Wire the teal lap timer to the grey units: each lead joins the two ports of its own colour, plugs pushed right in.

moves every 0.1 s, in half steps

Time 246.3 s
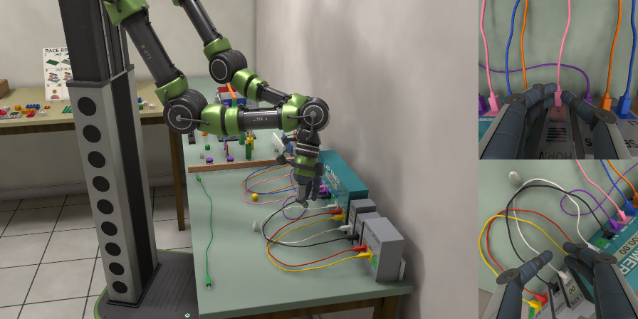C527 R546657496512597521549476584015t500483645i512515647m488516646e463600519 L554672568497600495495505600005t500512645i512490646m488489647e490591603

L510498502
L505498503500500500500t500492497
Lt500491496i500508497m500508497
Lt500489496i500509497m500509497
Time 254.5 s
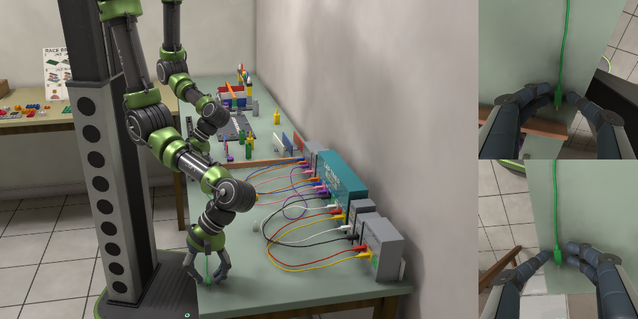C527 R480683449500600500599500517025t500478645i512520647m488520646e440606513 L462683578499600500406499466025t500521645i512480646m488480646e434606654

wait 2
Rt500505500i500495500m500495500 Lt500496500i500504500m500505500
L498502501
Rt500505500i500495500 Lt500496500i500504500
Rt500505500i500495500m500495500 Lt500496500i500504500m500505500
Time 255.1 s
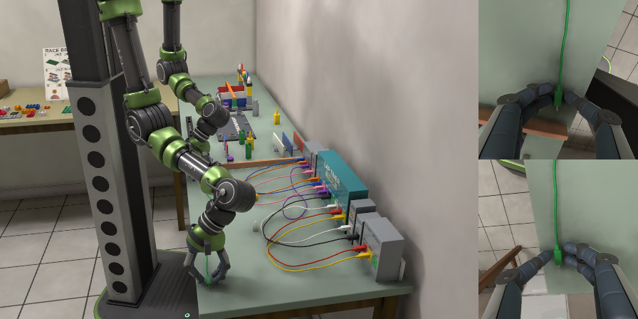C527 R480683449500600500599500517017t500482645i512516647m488516646e440606513 L462683578499600500406499466018t500518645i512483646m488483646e434607654

Rt500505500i500495500m500495500 Lt500496500i500504500m500505500
Rt500505500i500495500m500495500 Lt500496500i500504500
Rt500505500i500495500m500495500 Lt500495500i500504500m500505500
Rt500501500i500495500m500495500 Li500504500m500505500
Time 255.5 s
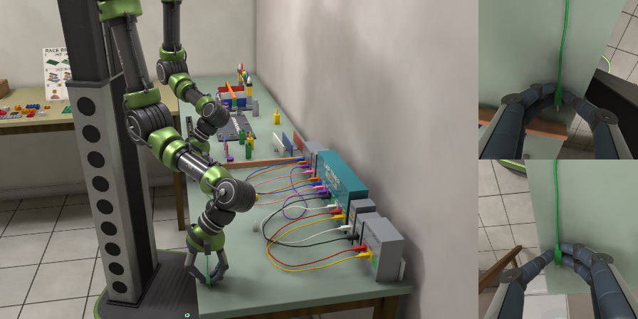C527 R480682449500600500599500517008t500486646i512512647m488512647e440606513 L462683578499600500406499466010t500514645i512487646m488488646e434607654

Rt500503499i500498499m500498499 Lt500495500i500504500m500505500
Rt500508496i500495497m500495497 Lt500501500i500505500m500499500
Rt500512494i500493496m500493496 Lt500495498i500502499m500503499
Rt500512494i500492496m500492496 Lt500491496i500505497m500507497
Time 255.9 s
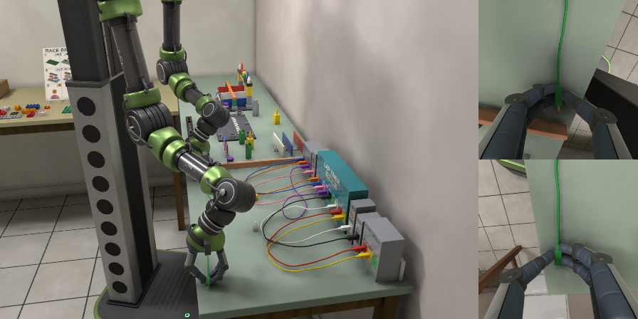C527 R480683449500600500599500517006t500488645i512510646m488511646e440606513 L462683578499600500406499466008t500514646i512490647m488489647e434607654

Rt500507497i500494498m500495498 Lt500487494i500507496m500510496
Li500508497
Li500508497
hold
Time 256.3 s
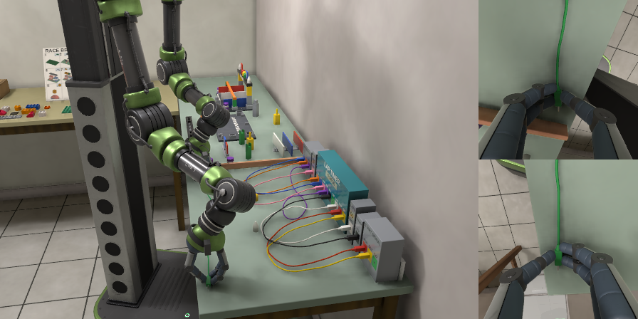C527 R480683449500600500599500517005t500488644i512510646m488511646e440606513 L462683578499600500406499466005t500511644i512489646m488489646e434607654

Lt500490496
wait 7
R498490501 L497492500
R498478504500498500500 L499480498
R501452507499494496500 L503454498500504497500
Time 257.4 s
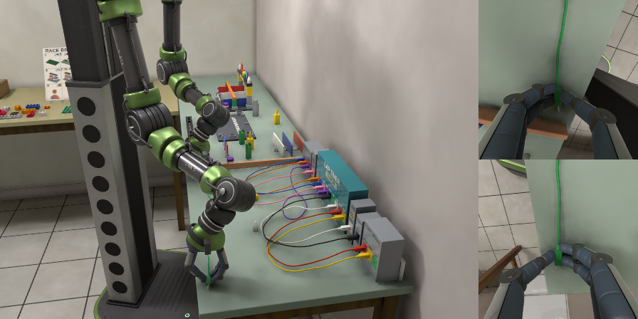C527 R480682449500600500598500517006t500488644i512511646m488511646e439607513 L462682578499600500406499466005t500511644i512489646m488489647e434607655

R506428511497488493500 L509430498499510496500t500491497i500507497m500508497
R517408512494478489500 L518408501498520494500t500493498i500506498m500507498
R530400512491468489500 L529400505497528493500
R540410512493466491500t500508498m500494498 L539410510489530486500t500492497m500507497
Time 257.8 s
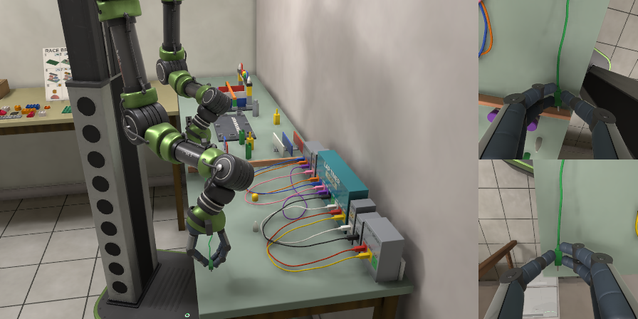C527 R482671450504600498597497525006t500488644i512511646m488511646e436608517 L464671577502600499404501472005t500512645i512489646m488489647e433606655

R546428512494468492500t500509497i500493497m500493497 L547428511478528479500t500491496i500507497m500509496
R558446515495472494500t500510496i500492497m500492497 L558448512473524473500t500490496i500508497m500510496
R570456521495474494500t500507497i500494498m500494498 L570458511471522470500t500489495i500509496
R584462525497474493500 L583466511472522468500t500493497i500506498m500507497
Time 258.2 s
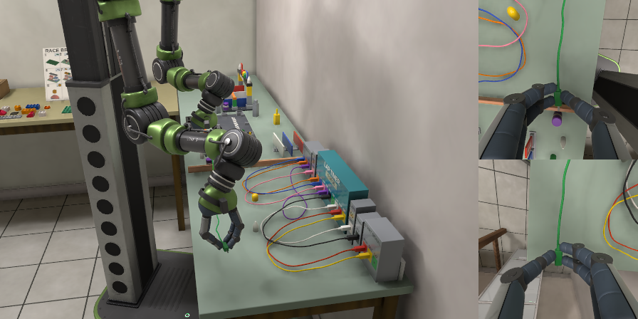C527 R492658452509599495589494544005t500489645i512511647m488511646e437608518 L475658579514598484401512488005t500511645i512489646m488489647e429606656

R592466529498474494500 L591470512477520468500t500492497
R590470526498476494500 L590474510482518468500t500493497
R578474524499480496500 L580476507488516472500t500492497i500507497m500508497
R559482519500486497500 L559482507493512478500t500493497i500506497m500507497
